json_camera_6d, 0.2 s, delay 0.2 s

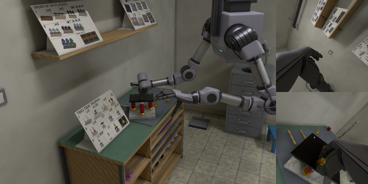R 25 45 1970, 3 93 37, 2 -37 93, 19, tips 15 29 124, 22 63 125, 5 63 124, -12 41 58, -27 39 52. L 131 70 1250, -73 66 20, 68 72 10, 96, tips 15 12 123, 26 -105 124, 5 -106 125, -16 -106 122, -40 -102 103. Base. Camera 975, -4 -92 -38
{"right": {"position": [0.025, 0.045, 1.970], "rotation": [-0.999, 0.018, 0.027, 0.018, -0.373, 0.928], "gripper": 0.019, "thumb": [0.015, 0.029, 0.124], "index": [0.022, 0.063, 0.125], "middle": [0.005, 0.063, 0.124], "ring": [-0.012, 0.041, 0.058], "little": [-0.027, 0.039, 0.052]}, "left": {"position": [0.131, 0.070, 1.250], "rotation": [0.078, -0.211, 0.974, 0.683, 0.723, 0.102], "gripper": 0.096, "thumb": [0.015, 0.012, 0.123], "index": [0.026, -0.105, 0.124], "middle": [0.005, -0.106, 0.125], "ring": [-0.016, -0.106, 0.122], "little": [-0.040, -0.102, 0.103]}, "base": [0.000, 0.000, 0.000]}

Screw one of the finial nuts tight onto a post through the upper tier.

{"right": {"position": [0.025, 0.045, 1.972], "rotation": [-0.939, -0.099, 0.328, 0.341, -0.366, 0.866], "gripper": 0.020, "thumb": [0.013, 0.029, 0.124], "index": [0.022, 0.064, 0.125], "middle": [0.005, 0.064, 0.124], "ring": [-0.012, 0.041, 0.059], "little": [-0.027, 0.039, 0.054]}, "left": {"position": [0.131, 0.070, 1.251], "rotation": [0.079, -0.213, 0.974, 0.683, 0.723, 0.102], "gripper": 0.096, "thumb": [0.015, 0.012, 0.123], "index": [0.026, -0.105, 0.124], "middle": [0.005, -0.106, 0.125], "ring": [-0.016, -0.106, 0.122], "little": [-0.040, -0.102, 0.103]}, "base": [0.000, 0.000, 0.000]}
